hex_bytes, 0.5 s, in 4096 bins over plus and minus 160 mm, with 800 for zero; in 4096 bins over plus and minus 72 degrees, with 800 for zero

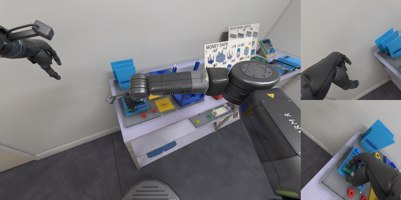R -99 420 333, 1 100 -8, -50 7 86, 23, tips 15 27 124, 24 65 125, 6 66 125, -10 40 66, -21 39 60. L -346 197 343, -8 97 25, 33 26 -91, 39, tips 15 -10 125, 15 -84 126, 6 -44 74, -10 -40 66, -22 -39 60. Base. Head 0 38. Camera 471, 0 73 68, 100 0 0

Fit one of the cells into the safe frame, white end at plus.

800800800800800800EB38028418008017AB80880079980180080080080080080080080080080080080099B800800800800800800800800800800800800800800800800800800800800
